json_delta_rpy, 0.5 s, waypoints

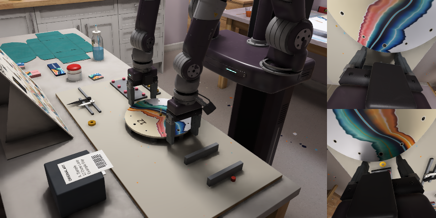R 386 -123 39, 1 -1 -100, 100 -3 1, 81. L 395 130 38, 1 1 -100, -100 3 -1, 80. Base. Camera 863 685 562, -50 -70 -51, -83 56 3

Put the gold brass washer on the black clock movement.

{"right": {"position": {"x": -0.1, "y": -12.6, "z": 18.4}, "rotation": {"roll": 0.7, "pitch": 0.0, "yaw": 0.3}, "grip": 0.43}, "left": {"position": {"x": -0.5, "y": 23.7, "z": 26.2}, "rotation": {"roll": -0.7, "pitch": 0.1, "yaw": 0.4}}, "base": {"forward": 0.0, "left": -0.1, "turn_left": 0.0}}
